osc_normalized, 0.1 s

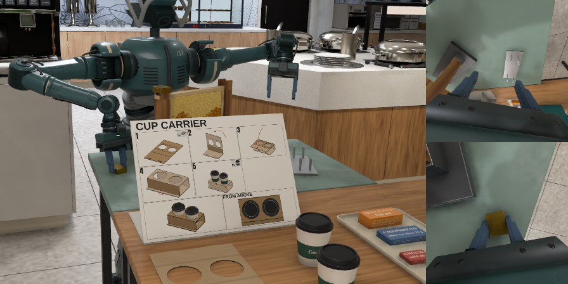R 366 -291 16, 20 5 -98, 25 -97 0, 36. L 427 325 223, 32 -29 -90, 67 74 0, 80. Base. Camera 1907 -880 572, -82 51 -27, 52 85 3

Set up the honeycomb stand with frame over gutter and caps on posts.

[0.004, 0.005, 0.062, 0.000, 0.000, 0.000, 0.58, 0.000, 0.000, 0.000, 0.000, 0.000, 0.000, -0.45, 0.000, 0.000, 0.000]
